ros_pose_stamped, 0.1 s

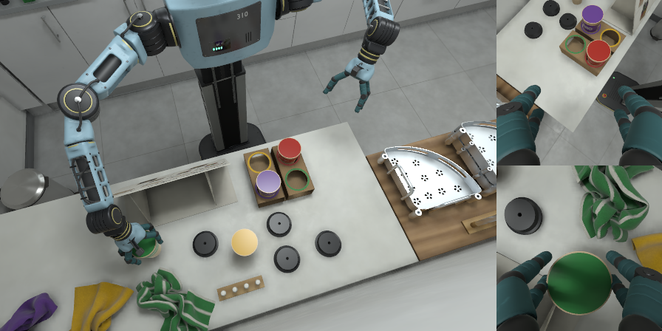R 559 -478 119, 25 12 -96, 42 -91 0, 72, tips 19 -44 131, 19 44 131, -19 48 131, -19 -47 131. L 369 299 286, 25 -43 -87, -87 -50 -1, 104, tips 19 60 131, 19 -60 132, -19 -60 131, -19 60 131. Base. Camera 823 -209 1087, -39 14 -91, 36 93 -2
right_pose: {position: {x: 0.5592, y: -0.4777, z: 0.1189}, orientation: {x: -0.967, y: -0.214, z: -0.134, w: 0.031}}
right_gripper: {position: 0.0718}
right_thumb: {thumb_x: 0.0186, thumb_y: -0.0441, thumb_z: 0.1313}
right_index: {index_x: 0.0186, index_y: 0.0439, index_z: 0.1314}
right_middle: {middle_x: -0.0186, middle_y: 0.0478, middle_z: 0.1306}
right_ring: {ring_x: -0.0186, ring_y: -0.0475, ring_z: 0.1307}
left_pose: {position: {x: 0.3685, y: 0.2986, z: 0.2861}, orientation: {x: 0.836, y: -0.485, z: 0.223, w: 0.126}}
left_gripper: {position: 0.1039}
left_thumb: {thumb_x: 0.0187, thumb_y: 0.0602, thumb_z: 0.1312}
left_index: {index_x: 0.0186, index_y: -0.0599, index_z: 0.1316}
left_middle: {middle_x: -0.0186, middle_y: -0.0601, middle_z: 0.1314}
left_ring: {ring_x: -0.0186, ring_y: 0.0598, ring_z: 0.1311}
base: {forward: 0.0000, left: 0.0000, turn_left: 0.000}

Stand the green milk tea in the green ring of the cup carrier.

right_pose: {position: {x: 0.5545, y: -0.4288, z: 0.1489}, orientation: {x: -0.966, y: -0.218, z: -0.133, w: 0.032}}
right_gripper: {position: 0.0720}
right_thumb: {thumb_x: 0.0186, thumb_y: -0.0443, thumb_z: 0.1313}
right_index: {index_x: 0.0186, index_y: 0.0443, index_z: 0.1314}
right_middle: {middle_x: -0.0186, middle_y: 0.0298, middle_z: 0.1306}
right_ring: {ring_x: -0.0186, ring_y: -0.0286, ring_z: 0.1306}
left_pose: {position: {x: 0.3680, y: 0.2990, z: 0.2861}, orientation: {x: 0.836, y: -0.485, z: 0.224, w: 0.126}}
left_gripper: {position: 0.1038}
left_thumb: {thumb_x: 0.0187, thumb_y: 0.0604, thumb_z: 0.1312}
left_index: {index_x: 0.0186, index_y: -0.0602, index_z: 0.1315}
left_middle: {middle_x: -0.0186, middle_y: -0.0595, middle_z: 0.1320}
base: {forward: 0.0000, left: 0.0002, turn_left: 0.000}
